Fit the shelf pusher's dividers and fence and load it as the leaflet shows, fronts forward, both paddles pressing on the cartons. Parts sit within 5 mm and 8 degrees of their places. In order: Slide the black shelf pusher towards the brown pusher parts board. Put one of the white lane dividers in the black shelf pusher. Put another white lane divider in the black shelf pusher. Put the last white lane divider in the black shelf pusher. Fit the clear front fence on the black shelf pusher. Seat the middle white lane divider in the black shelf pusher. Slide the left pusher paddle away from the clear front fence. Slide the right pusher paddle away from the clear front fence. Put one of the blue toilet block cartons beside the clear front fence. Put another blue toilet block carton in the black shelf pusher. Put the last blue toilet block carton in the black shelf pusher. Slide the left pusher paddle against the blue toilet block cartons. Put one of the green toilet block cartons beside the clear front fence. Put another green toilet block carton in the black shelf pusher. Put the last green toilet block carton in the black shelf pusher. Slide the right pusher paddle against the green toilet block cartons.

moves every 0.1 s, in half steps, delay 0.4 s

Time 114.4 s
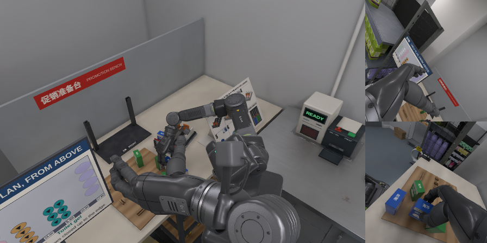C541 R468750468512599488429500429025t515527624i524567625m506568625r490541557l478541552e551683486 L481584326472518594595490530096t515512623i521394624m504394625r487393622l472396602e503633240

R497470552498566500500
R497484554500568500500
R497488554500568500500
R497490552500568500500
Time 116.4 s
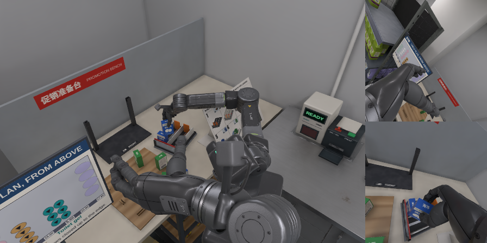C541 R466729516483598496479500598025t515527624i524567625m506568625r490542556l478542551e557677486 L482584326472518594595490530096t515512623i521394624m504394625r487393622l472396602e503633240

R494500540500558498500
R496508532502544498500
R497518520502528500500
R499520510500514500500
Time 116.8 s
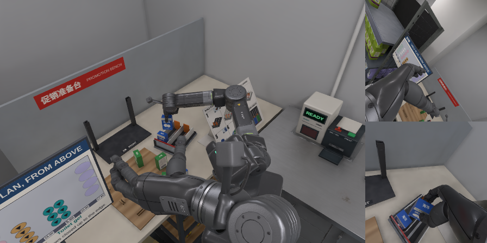C541 R466730527483598504527500596025t515527624i524567626m506568625r490542556l478542551e542674485 L481584325472518594595489530096t515512623i521394624m504394625r487393622l472396602e503633240

R498510502500504500500
hold
hold
hold
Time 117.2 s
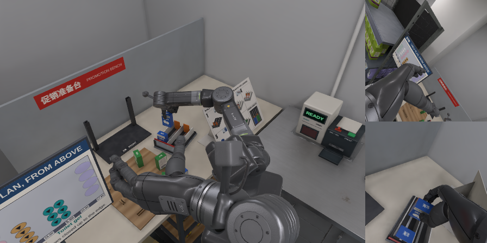C541 R465733533485598509552500585025t515527624i524567626m506568625r490542556l478542551e534675483 L481584326472518594595489530096t515512623i521394624m504394625r487393622l472396602e503633240

hold
hold
hold
hold
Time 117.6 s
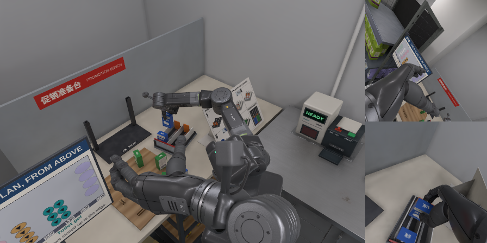C541 R465734533485598509553500585025t515527624i524567626m506568625r490542556l478542551e533676483 L481584326472518594595489530096t515512623i521394624m504394625r487393622l472396602e503633240

R498496498
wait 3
R504510494504500500500
R508524492508500498500
R508540494508500498500
R502550496
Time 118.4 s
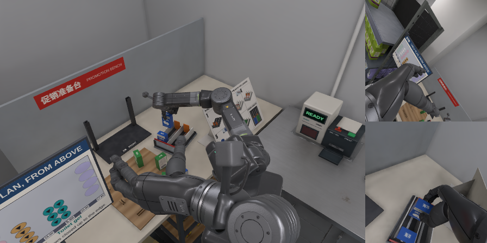C541 R465733533485598509553500585025t515527624i524567626m506568625r490542556l478542551e533675483 L481584326472518594595489530096t515512623i521394624m504394625r487393622l472396602e503633240

R500556498e490518501
R498556500e486514499
R496552500
R496546500
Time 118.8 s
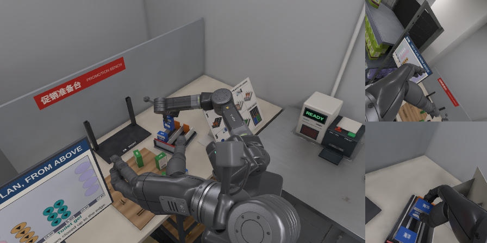C541 R466741532486598514553496585025t515527624i524567626m506568625r490542556l478542551e534678484 L482584325472518594595489530096t515512623i521394624m504394625r487393622l472396602e503633240

R498534500
R498522500
R496516500
R498514498
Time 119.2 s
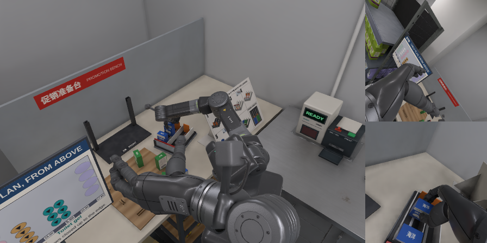C541 R466752533486598514553496585025t515527624i524567626m506568625r490542556l478542551e531682483 L481584326472518594595489530096t515512623i521394624m504394625r487393622l472396602e503633240

hold
hold
hold
R498498500t500505499i500497499m500497499
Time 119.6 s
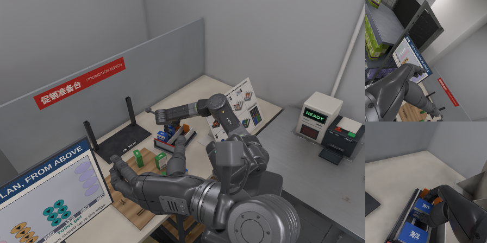C541 R466757533486598514553496585025t515527624i524567626m506568625r490542556l478542551e530684483 L481584326472518594595489530096t515512623i521394624m504394625r487393622l472396602e503633240

Rt499500500i500499500m500499500
Rt500499500i500501500m500501500
Rt500499500i500502500m500502500
Rt501499500i500503500m500503500
Rt500498500i500503500m500503500
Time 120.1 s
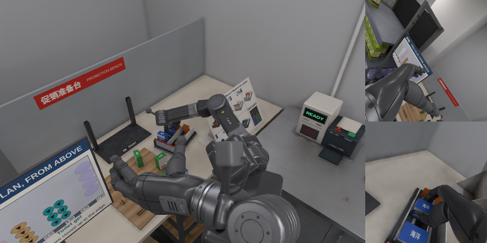C541 R466757533486598514553496585027t515526625i524567625m506568625r490542556l478542551e530684483 L481584326472518594595489530096t515512623i521394624m504394625r487393622l472396602e503633240

Rt500496500i500504500m500504500r500500503l500498503
Ri500502500m500502500r500499504l500499503
Rr500498508l501498506
Rl500500503
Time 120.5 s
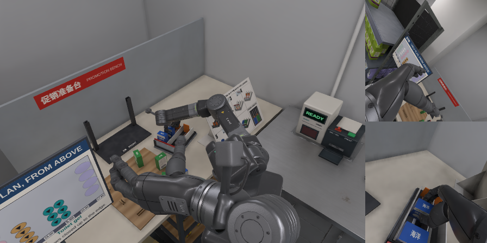C541 R466757533486598514553496585031t515524625i524571626m506571626r490542556l478542551e530684483 L481584326472518594595489530096t515512623i521394624m504394625r487393622l472396602e503633240

Rl500500503
Rr500500502l500500502
R500488500r500500502
R500468500
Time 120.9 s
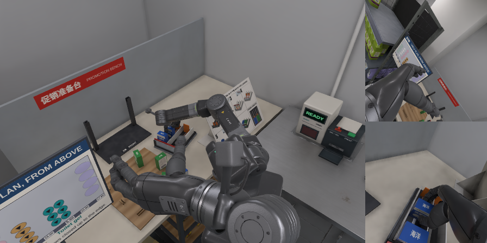C541 R466757533486598514553496585037t514521625i524573626m506573626r490540563l478540556e530684483 L481584326472518594595489530096t515512623i521394624m504394625r487393622l472396602e503633240

R499444490500502500500l501500501
R503430472
R509436443502504498500t501495500i500505500m500505500l500499501e522466503
R518460413502508496500t501490500i500510500m500510500l500499501e516472501
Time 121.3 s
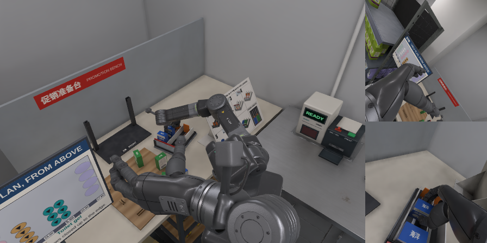C541 R466754533486598514553496585037t514521625i524573626m506573626r490540566l478540558e531683483 L481584326472518594595489530096t515512623i521394624m504394625r487393622l472396602e503633240

R520484391500510492500t500485500i500515500m500515500
R522496383495510490500t500486500i500513500m500513500
R520500383489510489500
R520504383483510485500
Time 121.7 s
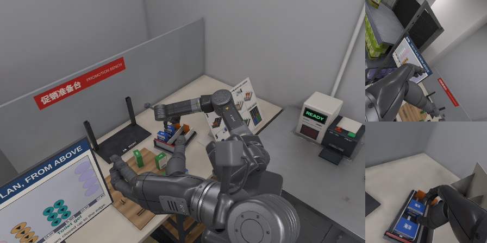C541 R468742523487598515555494583046t515517625i524577626m506578626r490540566l478539559e535677484 L481584326472518594595490530096t515512623i521394624m504394625r487393622l472396602e503633240

R520510385479510481500e472496493
R520512385477510479500e461496490
R520516385473512477500e457484486
R518522387471512473500e447482481
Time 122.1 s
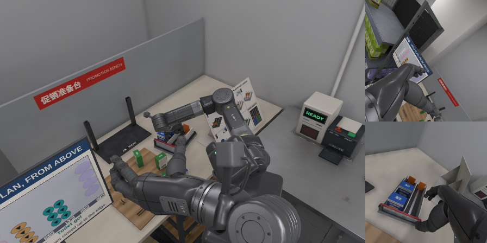C541 R473742499495599510561495579072t515503625i524590626m506590626r490540566l479539560e535677484 L482584325472518594595489530096t515512623i521394624m504394625r487393622l472396602e503633240

R518522391473510475500e447482479
R517524399475508475500e449488479
R516522413477508479500e453492478
R511516435483508485500e465498484
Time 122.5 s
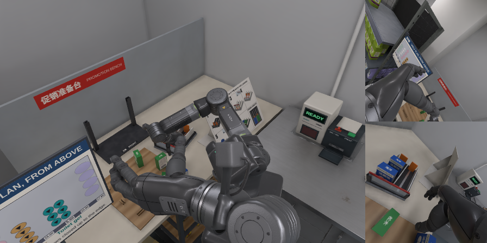C541 R478745475510599493566498575073t515502625i524590626m506591626r490540566l479539560e526674481 L481584325472518594595489530096t515512623i521394624m504394625r487393622l472396602e503633240

R506510460489506491500
R503504482
R500502496496500498500
hold
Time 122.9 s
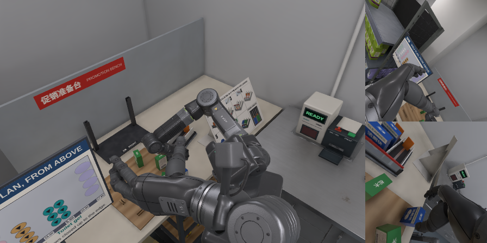C541 R482749457523595479570499572073t515502625i524590626m506591626r490540566l479539560e517672477 L481584325472518594595489530096t515512623i521394624m504394625r487393622l472396602e503633240

hold
hold
hold
R500500502
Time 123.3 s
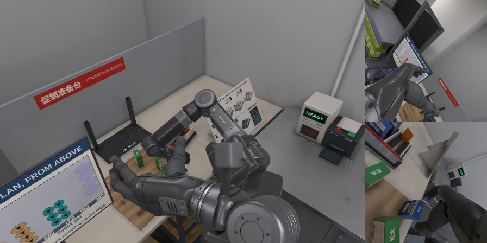C541 R482750455524594476570500571073t515502625i524590626m506591626r490540566l479539560e516673477 L481584325472518594595489530096t515512623i521394624m504394625r487393622l472396602e503633240

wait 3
R502514498
R504528496
R508538496
R508538496
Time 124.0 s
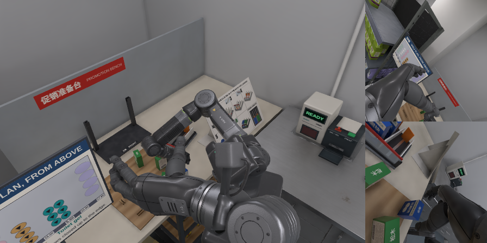C541 R482750455524594476570500571073t515502625i524590626m506591626r490540566l479539560e517673477 L481584325472518594595489530096t515512623i521394624m504394625r487393622l472396602e503633240

R508534496
R506526496
R502514498
hold
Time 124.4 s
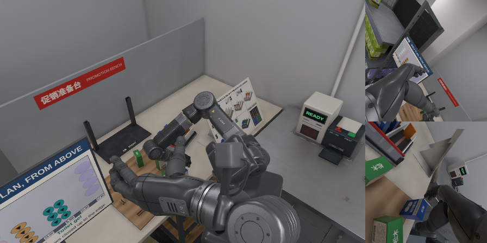C541 R484757454525594476570500571073t515502625i524590626m506591626r490540566l479539560e516676477 L481584325472518594595489530096t515512623i521394624m504394625r487393622l472396602e503633240

hold
Rt500501500i500498500m500497500
Rt500503500i500496500m500495500
hold
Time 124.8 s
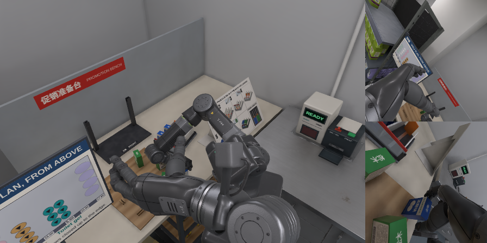C541 R485760453524594476570500571073t515502625i524590626m506591626r490540566l479539560e515678477 L481584325472518594595489530096t515512623i521394624m504394625r487393622l472396602e503633240

Rt500504500i500496500m500495500
Rt500503500i500496500m500495500
Rt500503500i500496500m500495500
R500500500t500503500i500496500m500495500
Rt500504500i500495500m500494500
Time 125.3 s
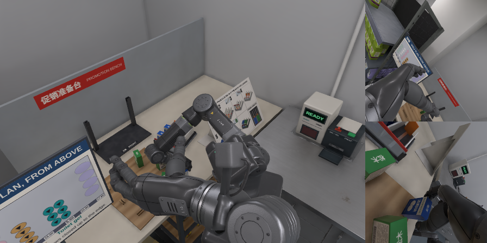C541 R484760453524594476570500571065t515505625i524586626m506585626r490540566l479539560e515678477 L481584325472518594595489530096t515512623i521394624m504394625r487393622l472396602e503633240

Ri500495500m500494500
Rt500504500i500495500m500498500
Rt500499500i500495500
Rt500503500i500499500m500497499
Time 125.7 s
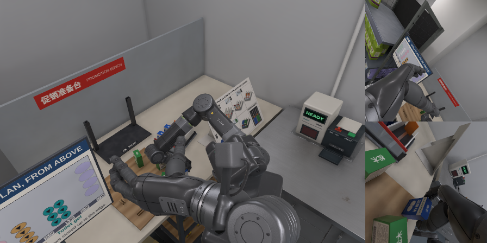C541 R485760453524594476570500571056t515509625i524581626m506579626r490540566l479539560e515678477 L481584325472518594595489530096t515512623i521394624m504394625r487393622l472396602e503633240

Rt500508499i499497499m500495498r500501498l500500498
Rt500513499i499496499m500493498r500500497l501500497
Ri499495499r500500497
Rt500513499i500494499m500493499r500500497l501501497
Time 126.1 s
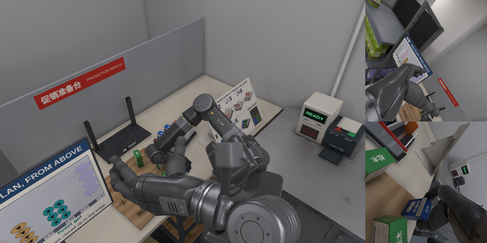C541 R485760453524594476570500571054t515508625i524577626m506577626r490540566l479539560e515678477 L481584325472518594595489530096t515512623i521394624m504394625r487393622l472396602e503633240

Rr500500497
Rt501513499r500500497l500500498
Rr500500497l500500498
hold
Rr500501497l500501498
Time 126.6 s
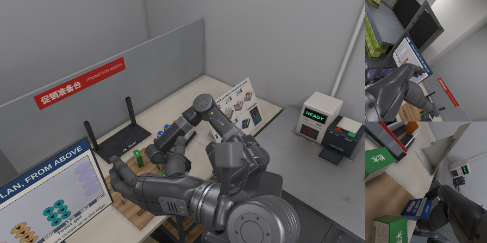C541 R485760453524594476570500571051t515510624i524577625m506576625r490540562l479540555e515678477 L481584325472518594595489530096t515512623i521394624m504394625r487393622l472396602e503633240

hold
R498490502
R498478502r500501499l500501499
R498458506502496500500
R497440514502490500500
R494434536500478500500r499501499l500501499e524460505
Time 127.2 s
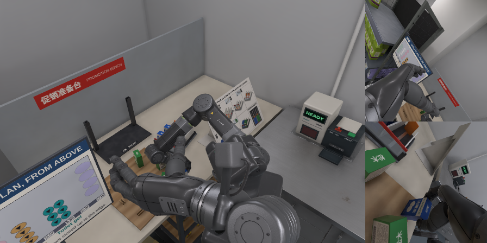C541 R485760453524594476570500571051t515510624i524577625m507576626r490541558l479541552e515678477 L481584325472518594595489530096t515512623i521394624m504394625r487393622l472396602e503633240

R487444567500460500500e530462506
R485454591500446500500e534470508
R481462601500440500500
R481466603500440500500
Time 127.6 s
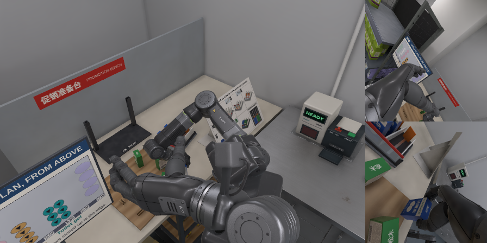C541 R484749457526594478565500576051t515510624i524577625m507576626r490542557l478542551e518672478 L481584325472518594595489530096t515512623i521394624m504394625r487393622l472396602e503633240

R481470603502438500500
R481470605502436500500
R481472603502436500500
R481476603502436500500e567516517
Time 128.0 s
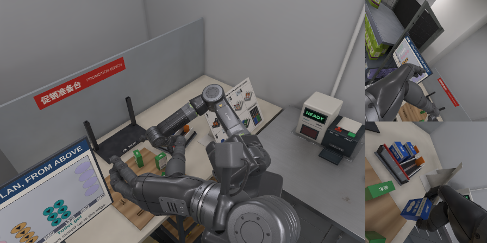C541 R481741476532594489530501595051t515510624i524577625m507576626r490542556l478542551e527667480 L481584325472518594595489530096t515512623i521394624m504394625r487393622l472396602e503633240

R481480605502436502500e573534518
R484482607500436502500
R485484607500436502500
R484486609502434502500
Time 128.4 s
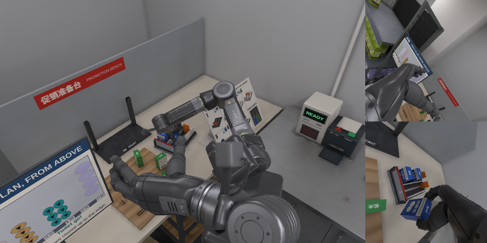C541 R478736497534594504487500599051t516510624i524577625m507576626r490542556l478542551e539668483 L481584325472518594595489530096t515512623i521394624m504394625r487393622l472396602e503633240

R482488609502434502500
R481492601502438502500
R485492591500446502500
R488500569500458502500
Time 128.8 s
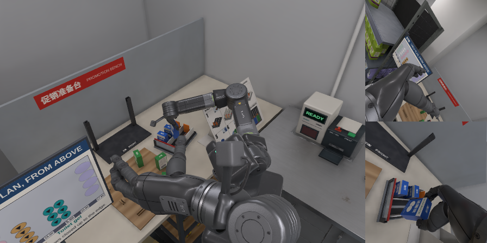C541 R475732520529594518445501584051t516510624i524577625m507576626r490542556l478542551e552673485 L482584326472518594595490530096t515512623i521394624m504394625r487393622l472396602e503633240

R490512545502474504500
R493516518502488504500
R496510504
R498502500500498500500
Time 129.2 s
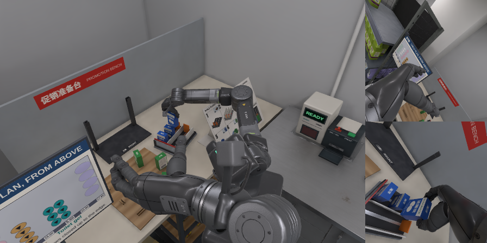C541 R472732538521594527418501557051t516510624i524577625m507576626r490542556l478542551e555676486 L482584326472518594595490530096t515512623i521394624m504394625r487393622l472396602e503633240

R498498498
hold
R496500500
R496512506502496500500
